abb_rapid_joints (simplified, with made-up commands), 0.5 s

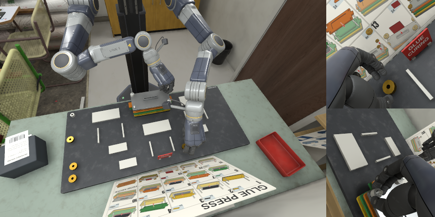R joints 14 70 -83 105 42 -79 53, 426 76 96, 0 1 -100, 82 57 0, 9, tips 16 35 124, 24 60 125, 6 58 125, -10 43 56, -22 41 51. L joints 16 71 -71 53 47 -59 27, 698 95 53, 0 0 -100, -98 18 0, 35, tips 15 -22 124, 24 -72 126, 6 -72 126, -10 -40 66, -21 -39 60. Torso joints 543. Base. Camera 870 -79 654, -51 18 -84, 25 97 5
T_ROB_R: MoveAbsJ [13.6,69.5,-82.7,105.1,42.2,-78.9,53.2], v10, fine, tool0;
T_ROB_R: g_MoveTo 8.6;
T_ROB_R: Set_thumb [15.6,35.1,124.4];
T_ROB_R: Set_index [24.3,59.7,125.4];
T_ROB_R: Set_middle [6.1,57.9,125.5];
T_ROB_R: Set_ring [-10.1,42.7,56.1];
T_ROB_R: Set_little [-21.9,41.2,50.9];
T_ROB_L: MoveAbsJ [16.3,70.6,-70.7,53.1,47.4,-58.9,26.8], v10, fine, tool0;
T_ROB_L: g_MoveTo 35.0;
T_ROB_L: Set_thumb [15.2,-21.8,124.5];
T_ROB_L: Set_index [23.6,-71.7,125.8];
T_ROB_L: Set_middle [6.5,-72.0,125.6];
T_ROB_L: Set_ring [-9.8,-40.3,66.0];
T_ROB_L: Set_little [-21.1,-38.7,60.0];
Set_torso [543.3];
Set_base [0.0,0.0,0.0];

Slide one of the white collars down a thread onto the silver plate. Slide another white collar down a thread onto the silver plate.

T_ROB_R: MoveAbsJ [13.9,71.7,-81.5,105.9,44.5,-80.3,53.8], v30, fine, tool0;
T_ROB_R: g_MoveTo 17.2;
T_ROB_R: Set_thumb [15.9,30.3,124.8];
T_ROB_R: Set_index [24.4,64.5,125.7];
T_ROB_R: Set_middle [6.2,62.7,125.8];
T_ROB_R: Set_ring [-10.2,43.0,56.0];
T_ROB_R: Set_little [-21.1,40.4,51.6];
T_ROB_L: g_MoveTo 35.2;
T_ROB_L: Set_thumb [15.4,-22.3,124.4];
T_ROB_L: Set_ring [-9.9,-40.2,66.0];
T_ROB_L: Set_little [-20.8,-38.7,60.0];
